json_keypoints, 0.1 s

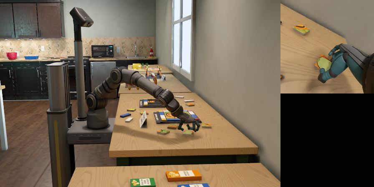R 549 -325 18, 9 23 -97, 93 -36 0, 33, tips 13 8 92, 13 71 93, 5 37 62. Base. Camera 256 -1680 476, 4 98 -19, 100 -4 -1
{"arm": {"points": [538.5, -352.9, 133.9, 524.3, -316.0, 17.6, 573.9, -334.9, 17.6], "thumb": [12.6, 7.9, 92.1], "index": [12.7, 70.5, 92.7], "middle": [5.0, 36.5, 62.3]}, "base": [0.0, 0.0, 0.000]}

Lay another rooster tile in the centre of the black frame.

{"arm": {"points": [537.6, -353.0, 128.6, 523.0, -316.3, 12.3, 572.8, -334.7, 12.3], "thumb": [12.7, 7.8, 92.2], "index": [12.8, 71.1, 93.1], "middle": [5.0, 36.8, 62.0]}}
